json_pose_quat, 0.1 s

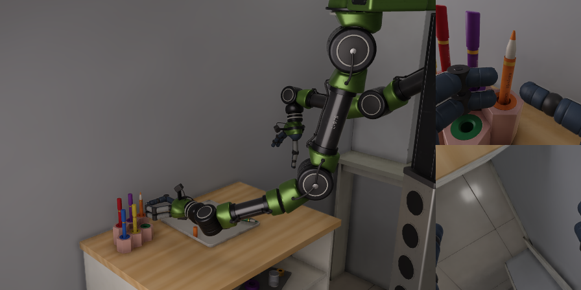R 640 131 150, 28 15 -95, 95 10 30, 126, tips 0 -75 146, 12 73 147, -12 73 147. L 418 721 101, 49 87 -3, 87 -49 4, 19, tips 0 19 129, 12 -18 130, -12 -17 131. Base. Camera -1053 940 781, 91 -28 -31, -30 -96 1
{"right": {"position": [0.640, 0.131, 0.150], "rotation": [0.056, 0.653, 0.741, 0.150], "gripper": 0.126, "thumb": [0.000, -0.075, 0.146], "index": [0.012, 0.073, 0.147], "middle": [-0.012, 0.073, 0.147]}, "left": {"position": [0.418, 0.721, 0.101], "rotation": [0.340, -0.612, -0.375, -0.607], "gripper": 0.019, "thumb": [0.000, 0.019, 0.129], "index": [0.012, -0.018, 0.130], "middle": [-0.012, -0.017, 0.131]}, "base": [0.000, 0.000, 0.000]}

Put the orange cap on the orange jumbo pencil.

{"left": {"position": [0.402, 0.683, 0.107], "rotation": [0.218, -0.673, -0.384, -0.594], "middle": [-0.012, -0.017, 0.130]}}
